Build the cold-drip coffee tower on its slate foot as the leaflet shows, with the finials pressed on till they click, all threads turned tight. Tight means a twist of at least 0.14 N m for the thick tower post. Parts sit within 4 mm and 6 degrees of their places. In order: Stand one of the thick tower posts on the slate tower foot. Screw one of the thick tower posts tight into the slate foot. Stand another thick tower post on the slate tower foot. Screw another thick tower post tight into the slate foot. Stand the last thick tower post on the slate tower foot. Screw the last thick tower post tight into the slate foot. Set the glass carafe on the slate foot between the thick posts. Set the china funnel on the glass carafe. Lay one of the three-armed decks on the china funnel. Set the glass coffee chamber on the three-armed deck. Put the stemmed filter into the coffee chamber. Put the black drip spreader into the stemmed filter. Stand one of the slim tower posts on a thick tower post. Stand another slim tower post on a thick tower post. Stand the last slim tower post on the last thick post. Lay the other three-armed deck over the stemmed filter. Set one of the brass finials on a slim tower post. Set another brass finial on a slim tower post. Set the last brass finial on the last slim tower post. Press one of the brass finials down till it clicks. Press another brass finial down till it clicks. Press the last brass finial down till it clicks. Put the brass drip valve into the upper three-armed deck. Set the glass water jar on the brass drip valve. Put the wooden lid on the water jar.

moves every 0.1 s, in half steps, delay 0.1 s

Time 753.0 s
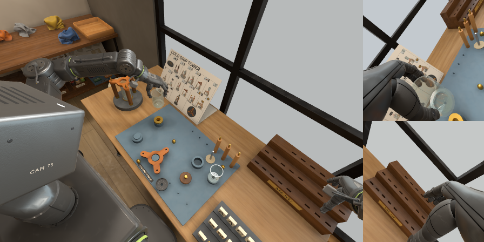C551 R608620283500600500566500575081t513490603i518589604m503590605r489590602l476588586e558592201 L474630399500600500405500467051t512492604i520428605m505428605r491465547l482465543e378596376

L403486597500474502500
L403488597502472500500e460500477
L403492595502472500500
L401494595502472500500
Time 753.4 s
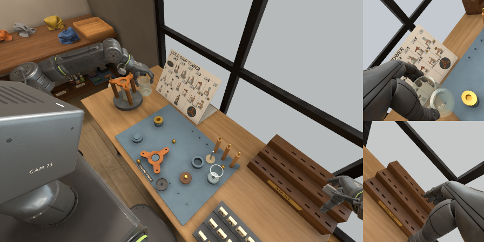C551 R608619284500600500566500575081t513490603i518589604m503590605r489590602l476588586e558591201 L457628416500600500412500453051t512492604i520428605m505428605r491465547l482465543e370596372

L401498595500474502500
L401500597500474502500
L403506597502472502500
L403510597502472502500
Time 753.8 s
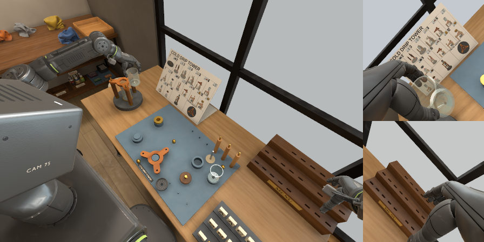C551 R608620284500600500566500575081t513490603i518589604m503590605r489590602l476588586e558591201 L438628435500600499422499438051t512492604i520428605m505428605r491465547l482465543e367597370

L405516595502472500500
L407526591502474500500
L421536579502478502500
L443546557502484502500
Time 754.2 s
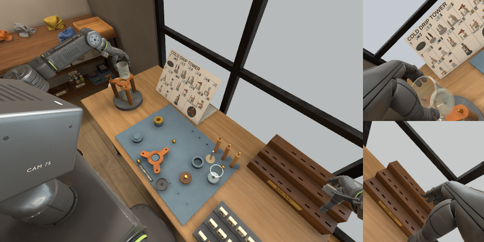C551 R608619284500600500566500575081t513490603i518589604m503590605r489590602l476588586e558591201 L423632451500600499432500427051t512492604i520428605m505428605r491465547l482465543e369598371

L464542533502490502500
L484526514
hold
hold
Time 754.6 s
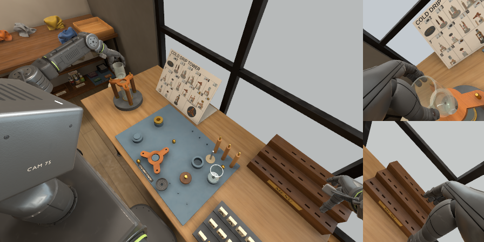C551 R608620284500600500566500575081t513490603i518589604m503590605r489590602l476588586e558591201 L418638456500600500435500424051t512492604i520428605m505428605r491465547l482465543e370599372

hold
hold
hold
L502498496
L502498494
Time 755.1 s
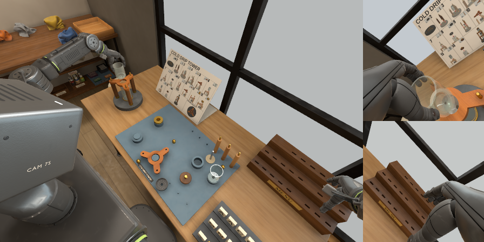C551 R608620284500600500566500575081t513490603i518589604m503590605r489590602l476588586e558591201 L418638456499600500435500424051t512492604i520428605m505428605r491465547l482465543e370599372

hold
hold
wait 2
L500502498
L500506498
